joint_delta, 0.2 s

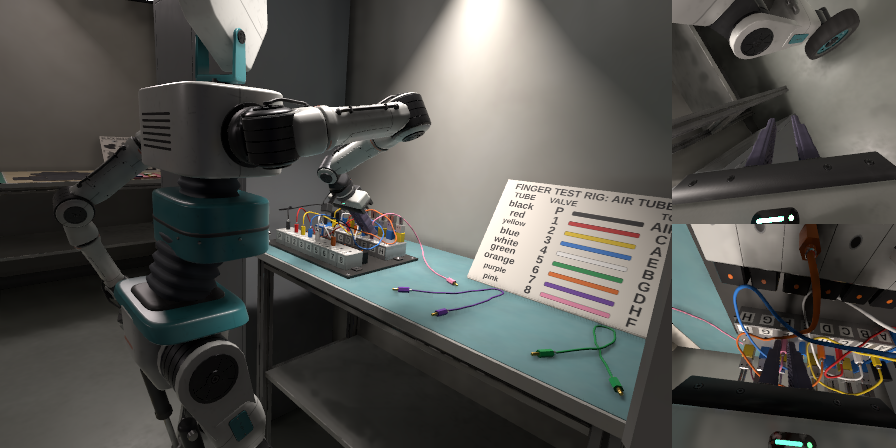R joints 101 10 -118 103 51 -69 108, 549 -10 926, 67 0 -75, 0 100 0, 12. L joints -51 17 12 73 113 -27 -31, 63 372 513, 49 -19 -85, -77 36 -52, 30. Torso joints 377. Base. Camera -325 -834 1207, 65 73 -21, 75 -65 5

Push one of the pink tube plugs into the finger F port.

R490499495488511512488488 L498503498504498503506500 T499 B500500500
